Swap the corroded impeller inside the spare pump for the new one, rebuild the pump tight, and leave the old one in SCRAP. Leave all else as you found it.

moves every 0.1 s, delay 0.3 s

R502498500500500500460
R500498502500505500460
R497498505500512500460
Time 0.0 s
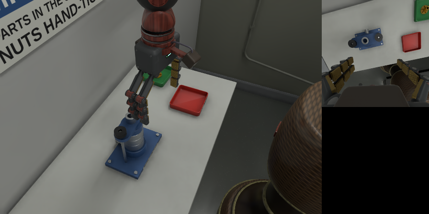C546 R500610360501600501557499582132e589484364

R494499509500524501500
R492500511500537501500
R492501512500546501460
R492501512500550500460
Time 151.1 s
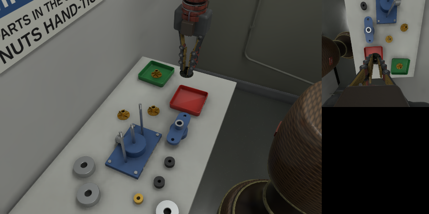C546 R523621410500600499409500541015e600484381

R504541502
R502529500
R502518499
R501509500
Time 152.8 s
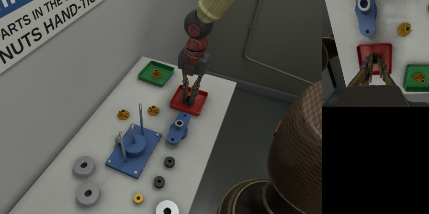C546 R527657414500600500409500541015e582501391

hold
hold
hold
hold
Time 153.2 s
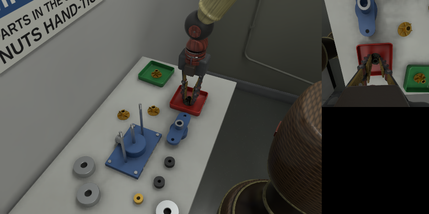C546 R527657414500600500409500541028e582501391

hold
hold
R501493500
R501486500
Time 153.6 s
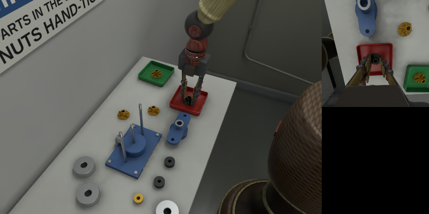C546 R527657414500600500409500541028e582501391

R500476502
R497470506
R489472516
R481482526
R471492538
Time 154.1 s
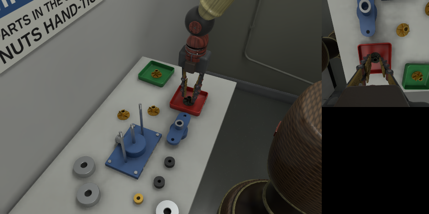C546 R527653414500600500409500541028e585498390

R464497546
R462498551
R463498550501500500500
R467498545
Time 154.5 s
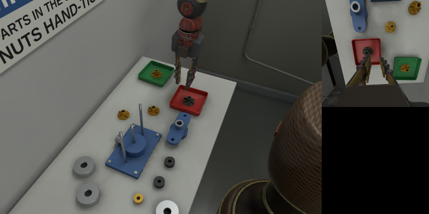C546 R521645421500600500409500541028e584498393

R471499539
R479506529
R486513520
R494515510
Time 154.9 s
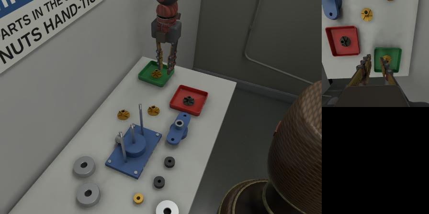C546 R504645443501600499409501541028e574507404

R498510503
R501505500
hold
hold
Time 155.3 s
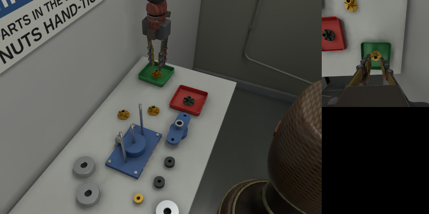C546 R497650453501600499409501541028e568515409

R501498500
hold
hold
R502504499
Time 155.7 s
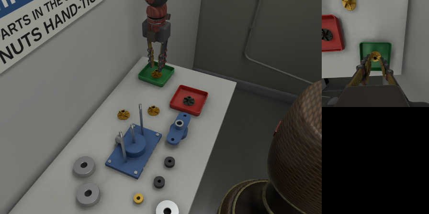C546 R497652453500600500409500541028e568516410

R502510499
R502513499
R501510500
R501505500
hold
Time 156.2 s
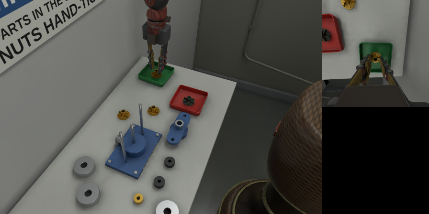C546 R497655452500600500409500541028e567517410

hold
hold
hold
R501499500500500501483
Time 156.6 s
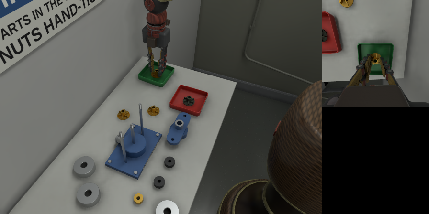C546 R497657452500600500409500541028e566519410

hold
R502498500500500500500
hold
hold
hold
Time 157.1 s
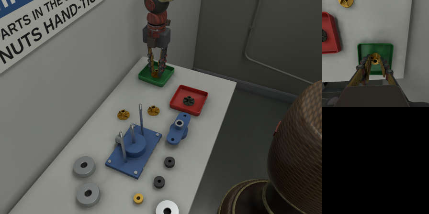C546 R497657452500600500409500541028e566519410

hold
hold
R501497500
R501492500
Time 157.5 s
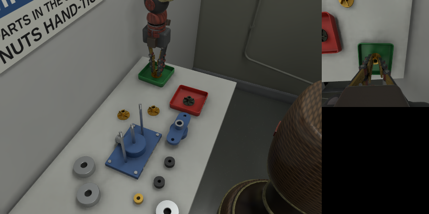C546 R497657452500600500409500541018e566519410

R501484500
R502470500
R502457500
R501442498
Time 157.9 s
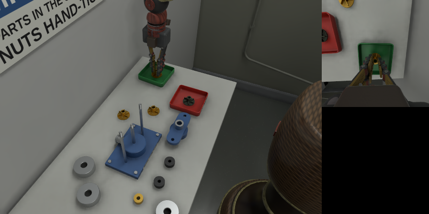C546 R497656452500600500409500541015e567518410

R501435493
R498434481
R496440468
R493455452
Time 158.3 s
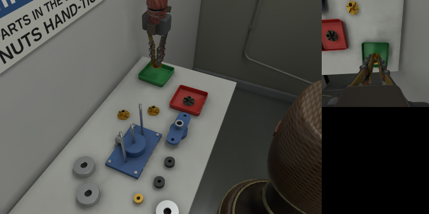C546 R497641452499600500409499541015e572510407

R491468441
R490484433
R489492431
R490498431
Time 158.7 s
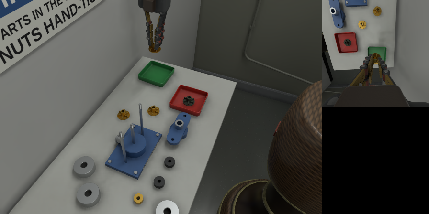C546 R495618440499600501409499541015e579498397

R490498431498500500500
R490498431
R490498430
R490499430
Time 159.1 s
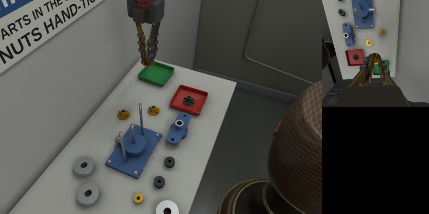C546 R490614416500600501409499541015e579494385

R490499432
R491502439
R493507449
R495516465
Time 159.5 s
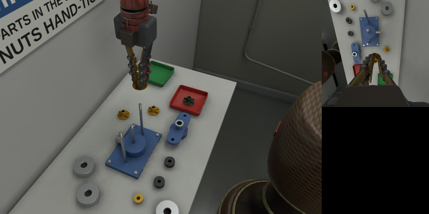C546 R485614385500600501409500541015e578494373

R498522479
R500521491
R501513497
R502505500
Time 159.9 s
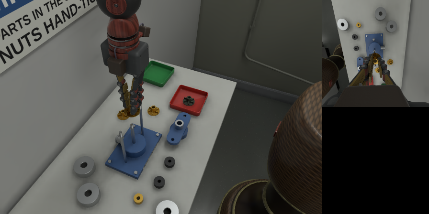C546 R482616365500600501409500541015e574496365

hold
hold
hold
hold
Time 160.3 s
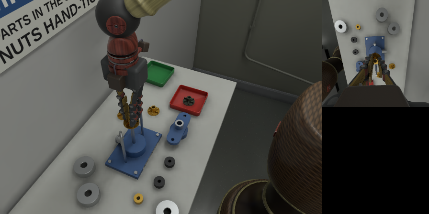C546 R481624361500600500409500541015e572499364

R501499501
R501500501
R501501501
R501502501
R501503501
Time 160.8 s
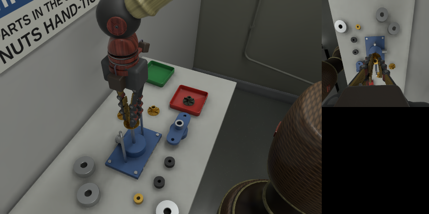C546 R481624361500600500409500541015e572499364

R502504501
R502504500
R502503500
R501503500
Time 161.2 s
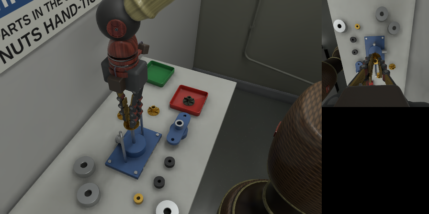C546 R481626362500600500409500541015e571500364

R501503500
R501503500
R501503500
R502502500
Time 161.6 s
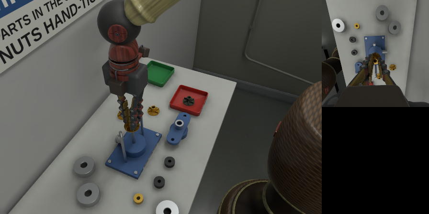C546 R481628362500600500409500541015e570500364

hold
hold
hold
R501504501
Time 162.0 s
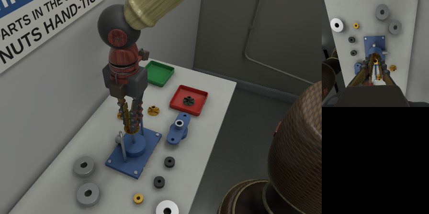C546 R481630362500600500409500541015e569501364

R501511501
R502521501
R501526500
R502527500
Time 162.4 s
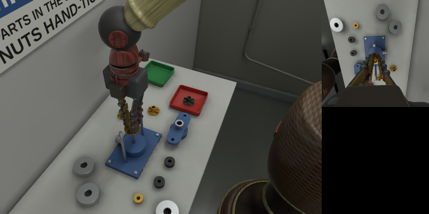C546 R481631362500600500409500541015e569502364

R501525500
R502518501
R502511501
hold
